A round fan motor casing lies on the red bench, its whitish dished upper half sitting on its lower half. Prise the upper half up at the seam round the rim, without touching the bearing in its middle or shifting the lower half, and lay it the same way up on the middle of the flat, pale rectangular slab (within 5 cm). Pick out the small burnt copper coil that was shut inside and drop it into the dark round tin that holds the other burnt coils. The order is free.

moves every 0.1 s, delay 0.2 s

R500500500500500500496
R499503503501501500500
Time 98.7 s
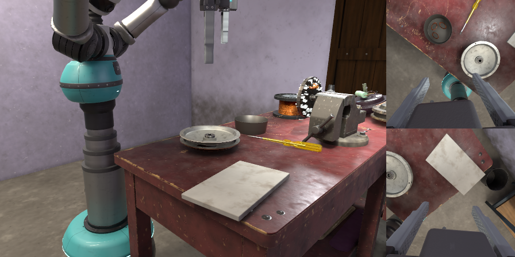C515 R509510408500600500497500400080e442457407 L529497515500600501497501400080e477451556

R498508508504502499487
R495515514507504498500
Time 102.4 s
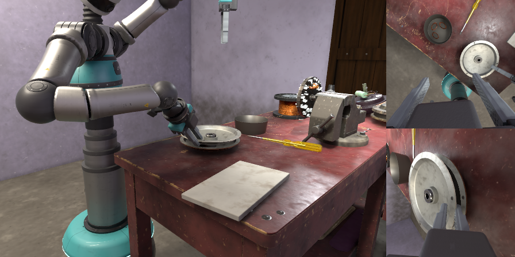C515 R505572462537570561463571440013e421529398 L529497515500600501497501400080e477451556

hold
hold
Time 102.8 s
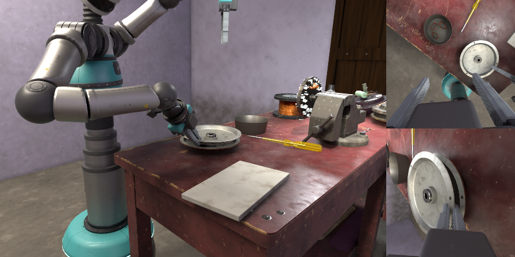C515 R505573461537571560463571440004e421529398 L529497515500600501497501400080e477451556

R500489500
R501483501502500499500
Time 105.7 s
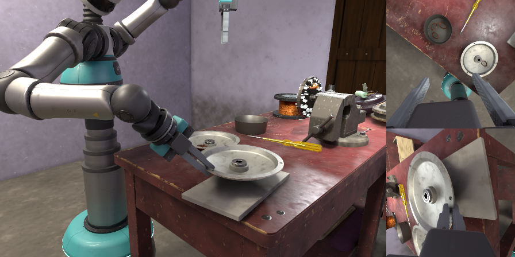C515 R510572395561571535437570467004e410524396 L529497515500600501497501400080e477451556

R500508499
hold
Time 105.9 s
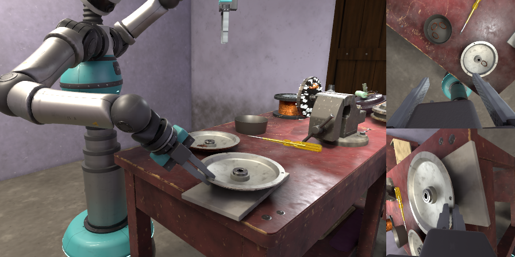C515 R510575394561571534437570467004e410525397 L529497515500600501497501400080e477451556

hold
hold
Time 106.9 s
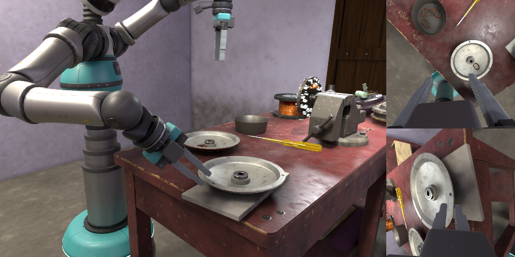C515 R506569392562571534437571467023e406525397 L522517501495600499521500402059e480455552

R488463494500499500536 L486540470498486503500
R490467495500499500540 L486541469498486503494
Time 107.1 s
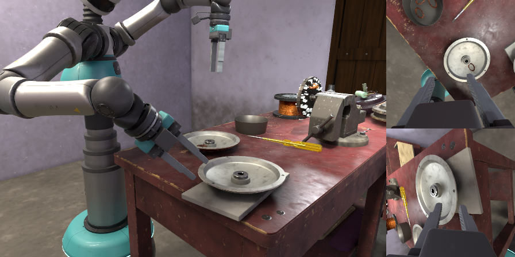C515 R502559390562571534437571467045e404523397 L518528493493600496534499406053e481457549

R493476497 L486541470498485503500
R496484498 L486541470499485503495
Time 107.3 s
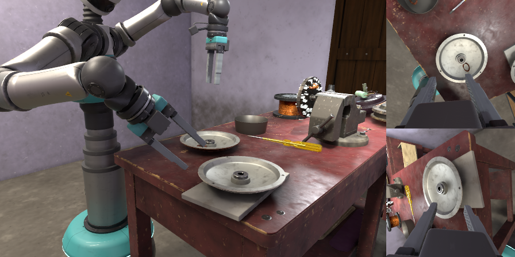C515 R500553389562571534438571467059e403522396 L516535488491600495541499409047e483461545

R499492499 L487541471499486503500
L488543473498486502497
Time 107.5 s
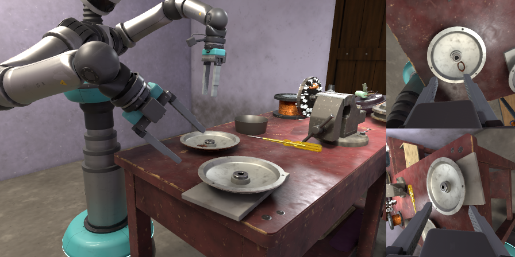C515 R499550389562571534438571467077e403521396 L512544481490599493551499414042e484465540

R500499500 L490543479498487502500
L493540484499489502500e507530491
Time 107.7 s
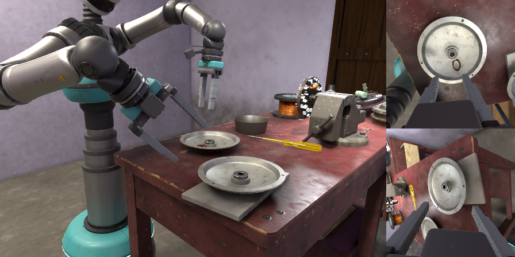C515 R499549389562571534438571467080e403521396 L509556474489599490562500422039e485470535

L496532490499492501500e507528498
L499522496499495501500e505520502
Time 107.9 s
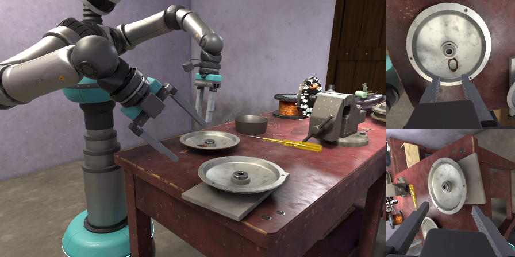C515 R499549389562571534438571467080e403521396 L508565471488599489568500427039e487477533

R500500500 L500510499e503511502
hold
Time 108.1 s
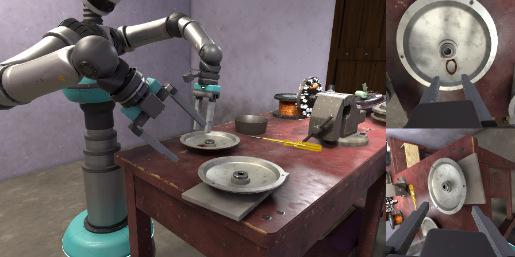C515 R499549389562571534438571467080e403521396 L508568470487599488570500429039e488482533

hold
hold
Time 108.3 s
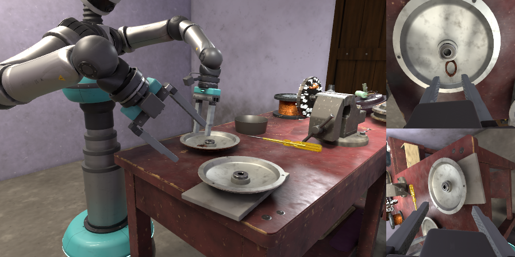C515 R499549389562571534438571467080e403521396 L508569470487598488570500429039e488483533

hold
L500506500
L501513500500502500500
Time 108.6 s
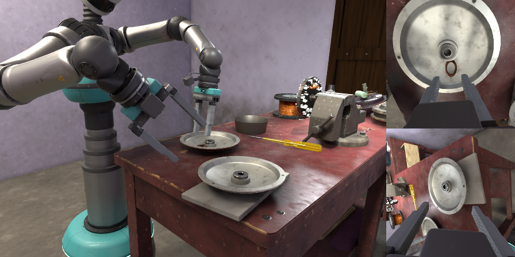C515 R499549389562571534438571467080e403521396 L508569470488598488570500429039e488483533

L501519499
L500522499500502500500
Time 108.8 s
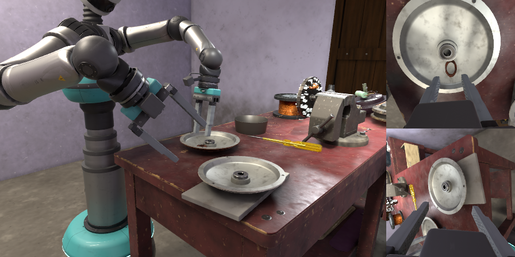C515 R499549389562571534438571467080e403521396 L508570470488598488570500428039e489485533

L500518500e502517500
L500511500e502513501
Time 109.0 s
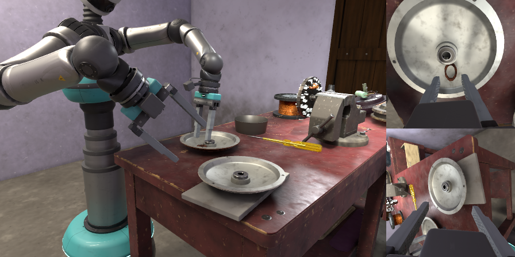C515 R499549389562571534438571467080e403521396 L508576470487598488568500427039e489488532

L501505500e500504501
Le500501499
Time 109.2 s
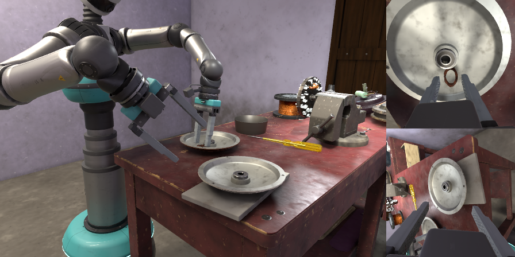C515 R499549389562571534438571467080e403521396 L508579470487598488568500427039e489491532

L500500500
L500500500500500500483
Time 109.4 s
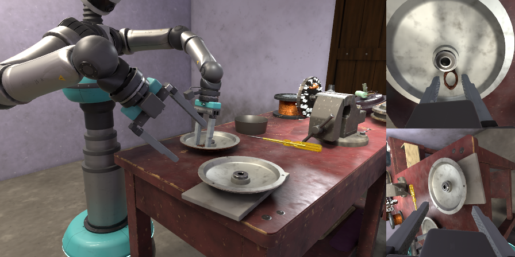C515 R499549389562571534438571467080e403521396 L508579470487598488568500427039e489491532

hold
hold
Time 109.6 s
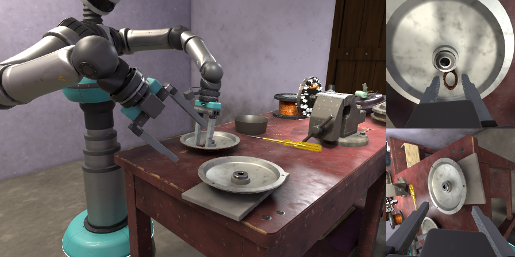C515 R499549389562571534438571467080e403521396 L508579470487598488568500427039e489491532

hold
L499499500
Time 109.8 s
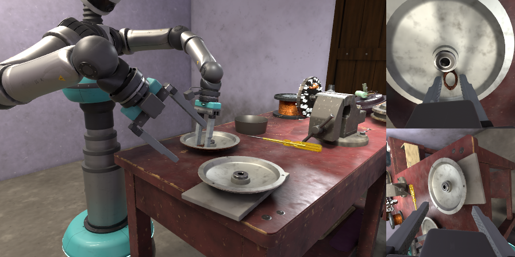C515 R499549389562571534438571467080e403521396 L508579470487598488568500427027e489491532

L499493500
L500485500500500500495
